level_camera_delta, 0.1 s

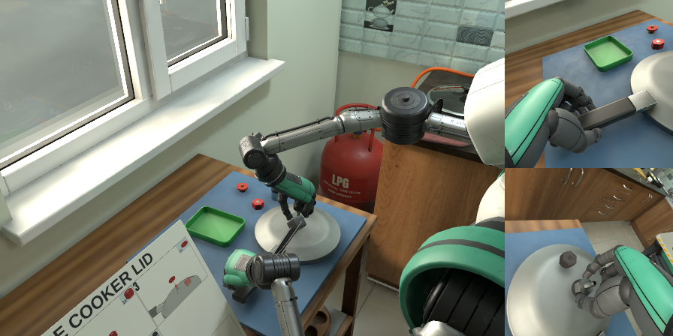R 89 740 887, 0 100 0, 100 0 8, 14, tips 17 28 124, 21 69 126, 7 45 63, -10 43 56, -22 42 51. L -15 774 725, 20 91 36, 84 4 -55, 26, tips 15 -25 124, 22 -66 125, 4 -66 125, -12 -66 122, -28 -65 109. Base. Camera 819, -1 56 83, 100 3 0

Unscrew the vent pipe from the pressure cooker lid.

R500501500500500500509t499492500i498506500m500499505r500499502l501499501 L500500500500500500485t501468488i499515495m500507497r501504499l500502500 B500500500
